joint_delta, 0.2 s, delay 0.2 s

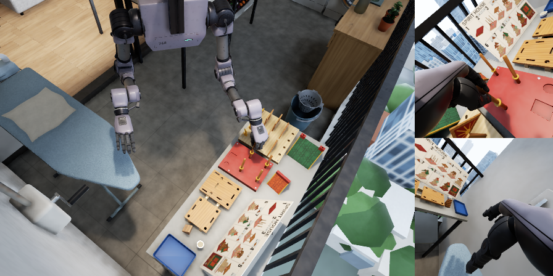R joints -20 8 135 0 -55 1, 418 -301 260, 39 -10 -91, 92 9 39, 96, tips 15 -12 123, 26 105 124, 5 106 125, -16 106 122, -40 102 103. L joints 2 6 101 -1 -65 12, 502 322 139, 4 0 -100, -98 -17 -4, 4, tips 18 -41 124, 22 -62 126, 5 -58 125, -11 -40 66, -27 -38 60. Torso joints 619. Base. Camera 1116 -177 1381, -49 18 -85, 26 96 6

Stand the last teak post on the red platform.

Rt500500500i500500500m500500500r500500500l500500500 L498499491498512501496t501494498i500503499m500502499r500500500l500500500 B500500500
